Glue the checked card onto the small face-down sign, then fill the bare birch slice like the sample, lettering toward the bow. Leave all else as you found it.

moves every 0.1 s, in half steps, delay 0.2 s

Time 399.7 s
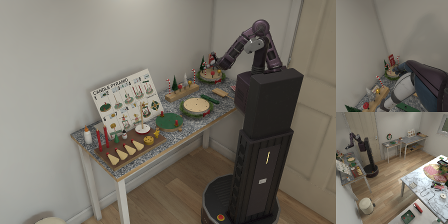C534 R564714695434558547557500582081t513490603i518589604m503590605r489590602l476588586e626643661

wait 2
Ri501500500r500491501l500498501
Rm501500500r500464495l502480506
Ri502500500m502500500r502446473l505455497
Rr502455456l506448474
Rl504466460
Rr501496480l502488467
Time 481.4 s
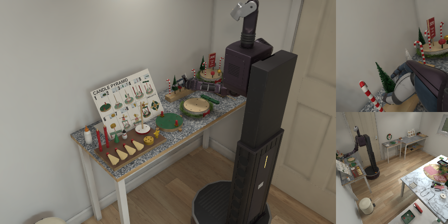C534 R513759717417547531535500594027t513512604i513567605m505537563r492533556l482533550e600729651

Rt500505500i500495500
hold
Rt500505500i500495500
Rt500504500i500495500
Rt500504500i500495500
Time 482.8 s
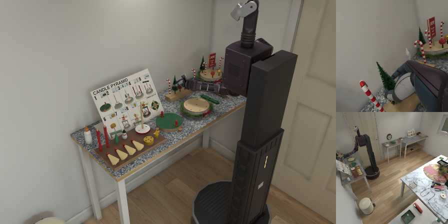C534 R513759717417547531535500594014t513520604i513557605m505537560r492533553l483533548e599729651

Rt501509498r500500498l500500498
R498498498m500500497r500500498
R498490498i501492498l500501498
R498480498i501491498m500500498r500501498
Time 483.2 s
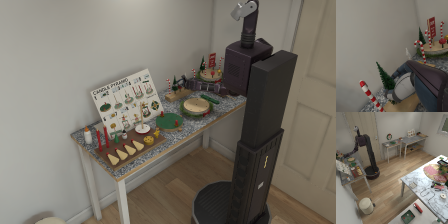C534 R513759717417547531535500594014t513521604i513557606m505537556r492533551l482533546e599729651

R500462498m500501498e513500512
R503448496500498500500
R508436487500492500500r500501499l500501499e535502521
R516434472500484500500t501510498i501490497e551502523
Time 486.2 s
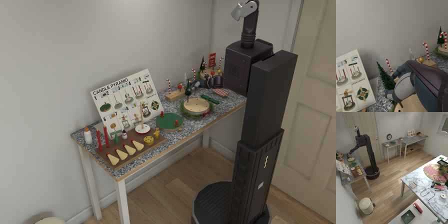C534 R533745679414547480479502598014t513521604i513556605m505538553r491536547l482535543e642726658

R497502494
R495502491
R493502491
R493504491
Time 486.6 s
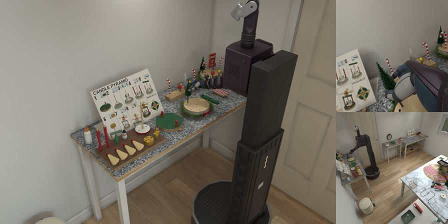C534 R532746678414547480479502598014t512520604i513556605m505538553r491536547l481535543e642727657

R493504491
R493504491
R493504491
R495504493
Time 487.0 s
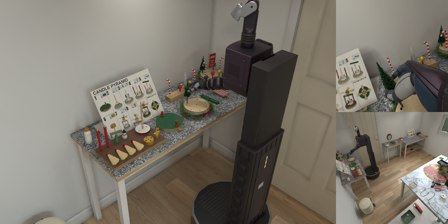C534 R531746677414547480479502598014t512520604i513556605m505538553r491536547l481535543e641728655

R496506497
R496506499
R496506499
R496504499
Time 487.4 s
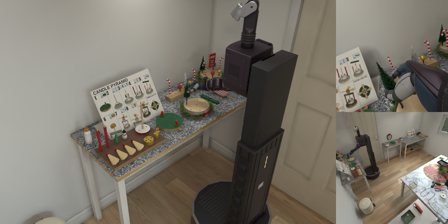C534 R531748676414547480479502598014t512520604i513556605m505538553r491536547l481535543e640728654

R496504499
R498504500
R498504500
R500504498
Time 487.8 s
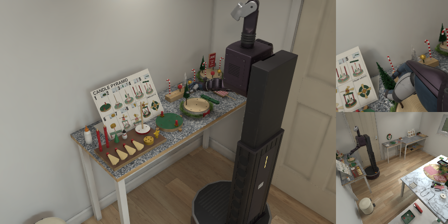C534 R530748676414547480479502598014t512520604i513556605m505538553r491536547l481535543e640728654

R498504498
R498504498
R498508498
R500510498
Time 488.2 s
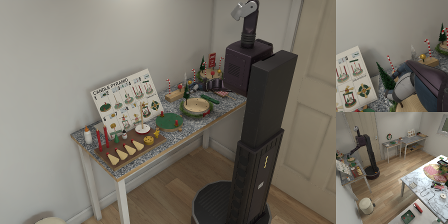C534 R530749676414547480479502598014t512520604i513556605m505538553r491536547l481535543e640729654

R500510500
R500510500
R498510500
R498510498
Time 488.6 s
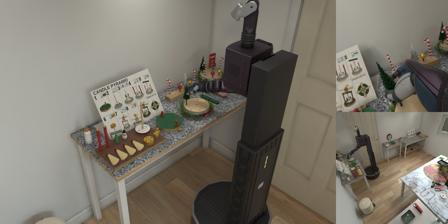C534 R530751676414547480479502598014t512520604i513556605m505538553r491536547l481535543e640729653

R498510498
R498510498
R498512500
R498512500
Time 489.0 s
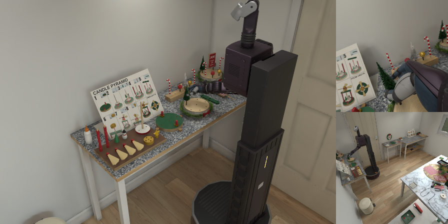C534 R530753676414547480479502598014t512520604i513556605m505538553r491536547l481535543e639729652

R500512500
R500510498
R498512498e500500500
R498510498
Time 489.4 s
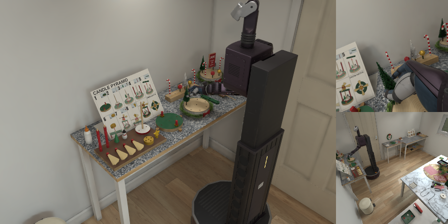C534 R530755676414547480479502598014t512520604i513556605m505538553r491536547l481535543e639730651

R500498500
hold
R498498500
hold
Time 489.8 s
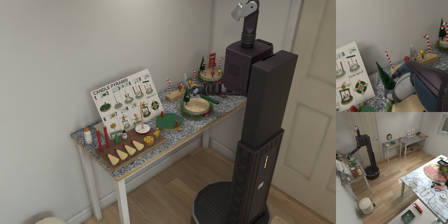C534 R531756676414547480479502598014t513520604i513556605m505538553r491536547l481535543e639730651

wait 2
Rt501507499i501494499
Rt500502500i500498500
Rt500499500i500501500
Rt500497500i500503500
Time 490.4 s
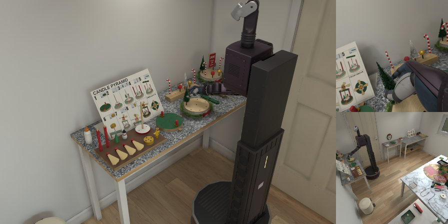C534 R530756676414547480479502598015t513520604i513557605m505538553r491536547l481535543e639730651

Rt500495500i500506500
Rt500492500i500509500m500499504r500499504l500500501
Rt500494500i500507500m500498506r500499503l501498504
Rt500497500m500499507r501497504l500499503
Rm500500505r501498503l501499505
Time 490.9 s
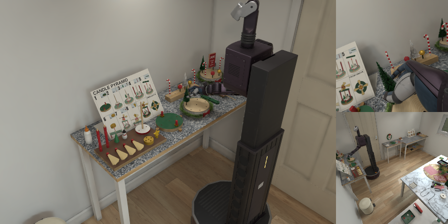C534 R530756676414547480479502598026t512513605i513566605m505537556r491535550l481534544e639730651

Rm500501504r500498503
Rr500500502l501499503
Rr500501503l500499502
Rl500500501
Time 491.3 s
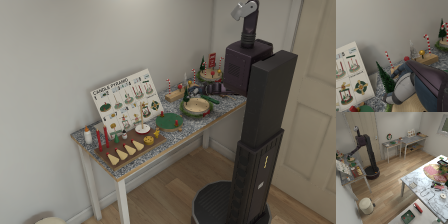C534 R530756676414547480479502598027t512512605i513567605m505537562r492533553l482533549e639730651

Rr500501501l500500501
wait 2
R504498501
R512494502
R525486506
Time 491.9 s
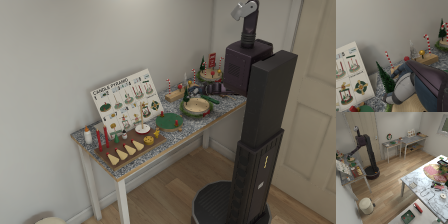C534 R530756676414547480479502598027t512512605i513567605m505537562r492534555l482533550e639730651

R541476510500502500500t500501500i500499500
R551472523500508500500
R555472542500514500500
R548478563502520500500
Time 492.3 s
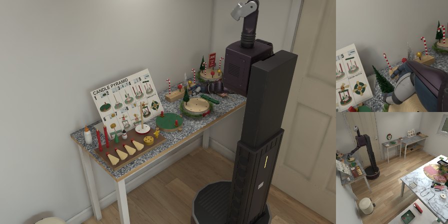C534 R537752678414547481480502598027t512512605i513566605m505537562r492534555l482533550e647727653

R537486584502528500500
R521496598502534500500
R510504606502536500500
R497510609502536500500e450514509
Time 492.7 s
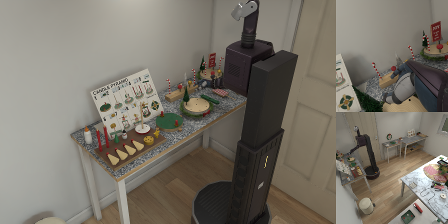C534 R545748690412547492492502600026t512513605i513566605m505537562r492534555l482533550e651725653

R489514608500536498500
R482518600500534498500
R474520587502532498500
R473520567502526500500
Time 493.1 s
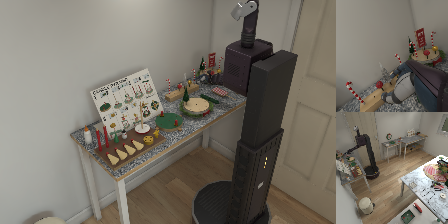C534 R546750715413547516519501598026t512513605i513566605m505537562r492534555l482533550e638728655

R474516545500520500500
R483510522500512498500
hold
R498500500
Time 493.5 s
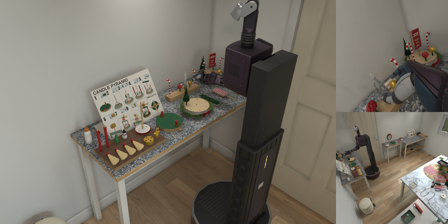C534 R542754727417547529534501594026t512513605i513566605m505537562r492534555l482533550e626730655

hold
hold
R496500497
R490502501
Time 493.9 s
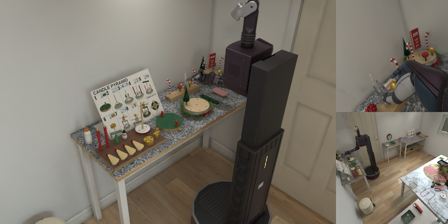C534 R541755729418547532536500593026t512513605i513566605m505537562r492534555l482533550e624731654

R483506504
R473514508
R464518509e462496509
R462518511
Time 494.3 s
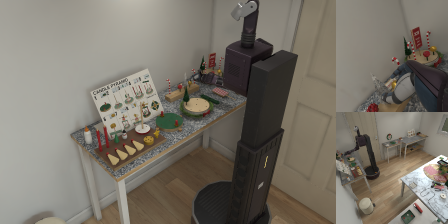C534 R539755729418547532536500593026t512513605i513566605m505537562r492534555l482533550e622731655

R468518510
R475514507
R483508504502500502500
R492504501
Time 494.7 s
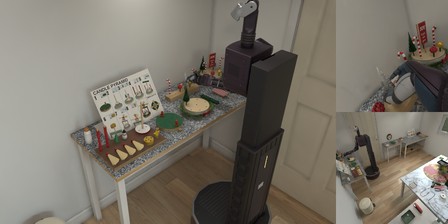C534 R532759732418547532536500593026t512513605i513566605m505537562r492534555l482533550e614730656

R498500500500500500500
hold
Rt500505500i500495500
hold
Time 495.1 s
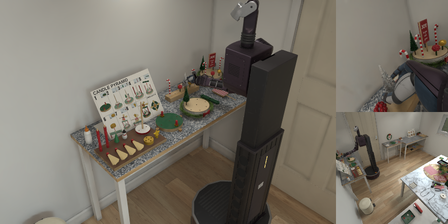C534 R530760732417547532536500593026t512513605i513566605m505537562r492534555l482533550e611729656

Rt500505500i500495500
Rt500505500i500495500
Rt500504500i500495500
Rt500505500i500495500
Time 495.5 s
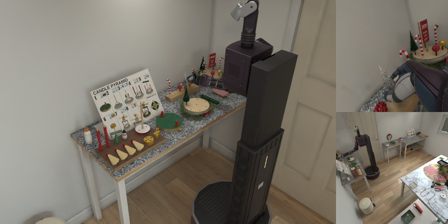C534 R530760732417547532536500593018t513518605i513560605m505537562r492534555l482533550e611729656

Rt500505500i500494500
Rt500504499i500496499
Rt500508498i501492498m500500498r500500498l500500498
R498500498m500500497l501500498
Rt500510498i501490498r500500497
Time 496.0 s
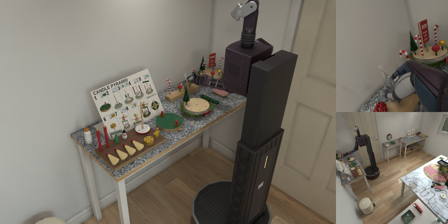C534 R531760732417547532536500593014t513521605i513557606m505537562r492534555l482533550e611729656

Rt501510498m500500497l501500498
Rr500500498
Rm500500497r500500498l500500498
Rr500500498l500500498
Ri502490497m500500497r500500498
R500494498r500500498l500500498
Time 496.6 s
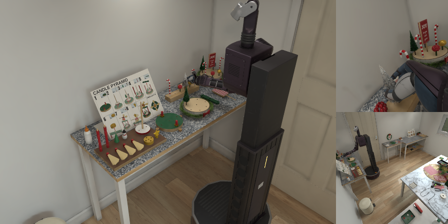C534 R530760732417547532536500593013t513521605i513557606m505537557r492534551l483533546e611729656

R500486500
R500470500m500500498r500501498l500501499
R498454498
R503442490500494500500
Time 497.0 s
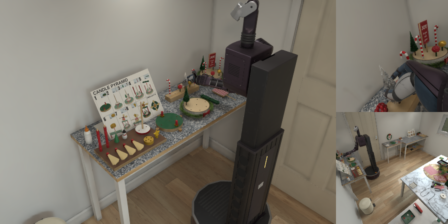C534 R531758732417547532536500593013t513521605i513556605m505537555r492534549l482533544e611729656

R509434479500488500500e549492525
R519438462500480500500m500501499r499501499l500501499e571490526
R528448441500474500500e586488520
R535462422500466500500e599484514
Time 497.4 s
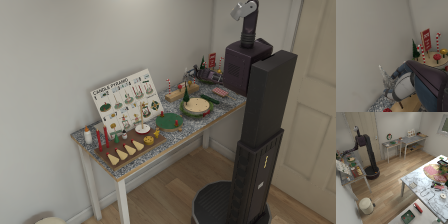C534 R532747730416547527531500595013t513521605i513556605m506537553r492534548l482534544e617728659

R540476413500464502500e604480510
R543490409500462502500
R543502407500462500500
R540512413500464500500
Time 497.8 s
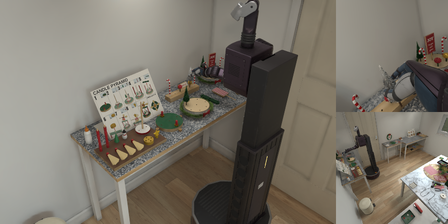C534 R540740712412547506507501600014t513521605i513556605m505538552r491535547l482535543e640725662

R535522422498466500500
R526526441498472500500
R517526462500480500500
R509520481500488500500
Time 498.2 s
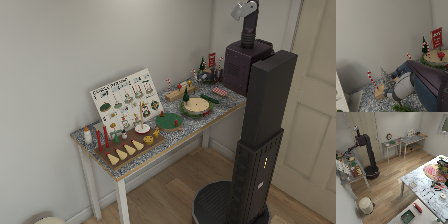C534 R547743697413547487486501599014t513521605i513556605m505538552r491535547l482535543e651721661

hold
hold
hold
hold
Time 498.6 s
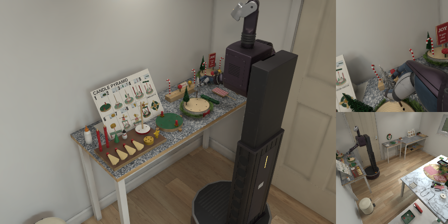C534 R548746694414547481479501598014t513521605i513556605m505538552r491535547l482535543e655719661

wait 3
R500500498
R505504497
R507506495
R507506493
R505508495
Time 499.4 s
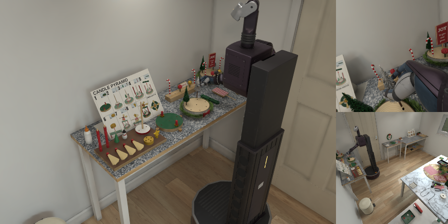C534 R549747693414547481479501598014t513521605i513556605m505538552r491535547l482535543e656718661

R500508498
R496508501
R494506501
hold
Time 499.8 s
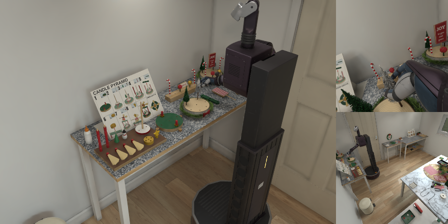C534 R550748693414547481479501598014t513521605i513556605m505538552r491535547l482535543e656719660

R498504500
R498504500
R498504500
R498504498
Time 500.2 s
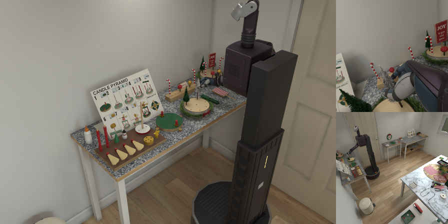C534 R550749693414547481479501598014t513521605i513556605m505538552r491535547l482535543e656719660

Rt502511498i500491498r500501500
R498504498
R498506500
R498510498
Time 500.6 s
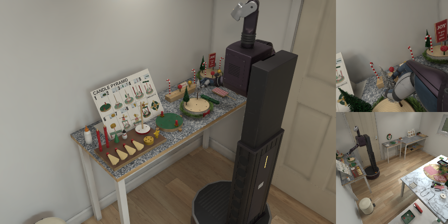C534 R549750693414547481479501598013t513522605i513557606m505538552r491536547l482535543e655720659

R500510498
R500510498
R500510500
R498510500
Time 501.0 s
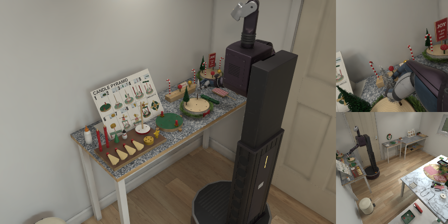C534 R550752693414547481479501598013t513522605i512557606m506538552r491536547l482535543e655721658

R498510498
R498512498
R498512498t501510497i502490497
R498512500
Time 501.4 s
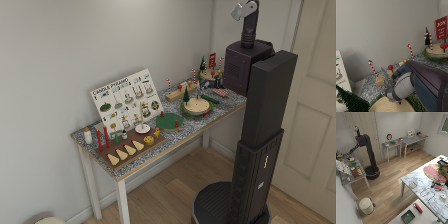C534 R549754693414547481479501598013t513522605i512557606m506538552r491536547l482535543e654721657

R498512500
R500512500
R500510498
R498508498
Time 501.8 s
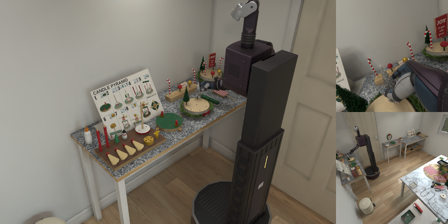C534 R549757693414547481479501598013t514522604i513557605m506538552r491536547l482535543e653722656

R498498498t499510498
hold
hold
R498500500
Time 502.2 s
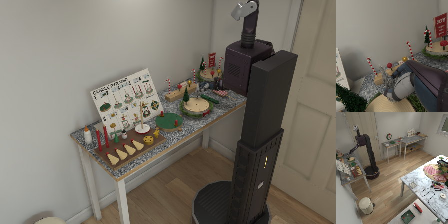C534 R550757693414547481479501598013t513522605i513557605m506538552r491536547l482535543e654722656

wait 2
Rt500505499i500495499
Rt500500499i500499500
Rt500498500i500502500
Rt500496500i500504500
Rt500492500i500509500m500499502r500500501l500500501
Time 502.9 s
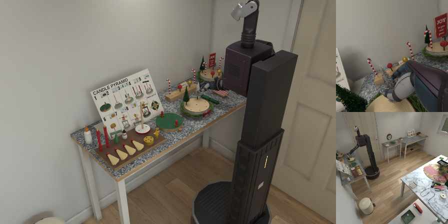C534 R549757693414547481479501598015t513520604i513557605m506538552r491536547l482535543e653722656

Rm500498506r500499504l501498502
Rt500495500i500505500m500499507r500499503l500499504
Ri500501500m500499506r500498505l500499503
Rm500500505r500500503
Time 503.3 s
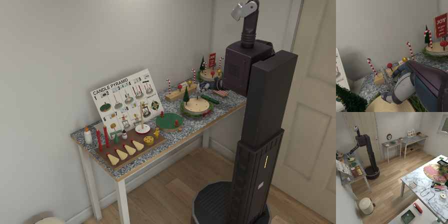C534 R549757693414547481479501598025t513513604i513565605m506536556r492535549l482534544e653722656

Rr500501503l500500501
Rt500501500r500500502l500500501
Rl500500501
Rl500500501
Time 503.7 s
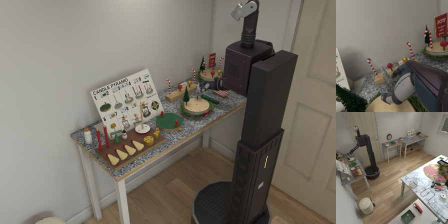C534 R549757693414547481479501598026t513512605i513566605m506536562r492535553l482533547e653722656

R500500498r500500501l501500501
R504498499r500500501l501500501
R510494501l500500501
R522486505l500500501
R531482506l500500501
R535480507
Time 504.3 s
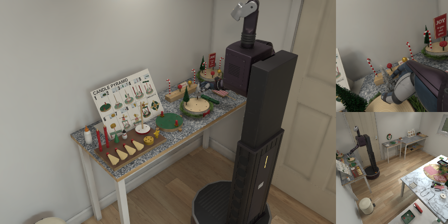C534 R551756693414547481479501598026t513513605i513566605m506536562r492534555l482533549e656721657

R535480507
R525484506
R516490502
R508494501
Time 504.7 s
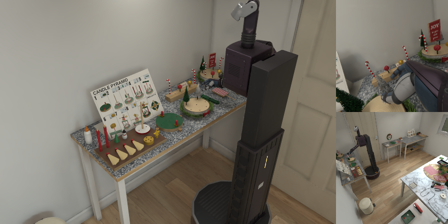C534 R557752695414547481479501598026t513513605i513566605m506536562r492534555l482533550e661717657

R502498498
hold
hold
R498500500
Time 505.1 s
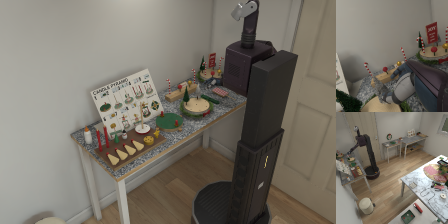C534 R560751695414547481479501598026t513513605i513566605m506536562r492534555l482533550e663715658

R498496500
R498486500e500486500
R498472500e500470500
R498458500e500456500
R498446498e504450503
R498442498e505448505
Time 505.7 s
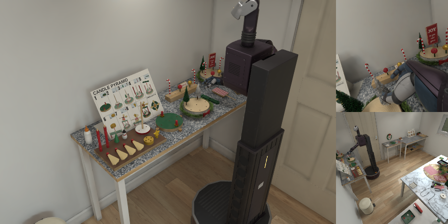C534 R560748695414547481479501598026t513513605i513566605m506536562r492534555l482533550e663713658

R498448498e504452503
R498454500e500454500
R498456500e500454500
R498456500e500454500
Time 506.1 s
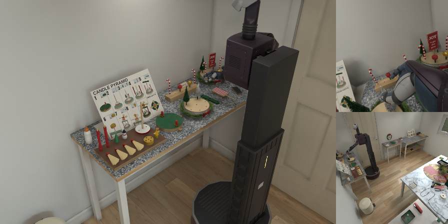C534 R560736695414547481479501598026t513513605i513566605m506536562r492534555l482533550e664701658

R498456498e500454500
R498456498e500454498
R498454498e502452500
R498458500e500456498
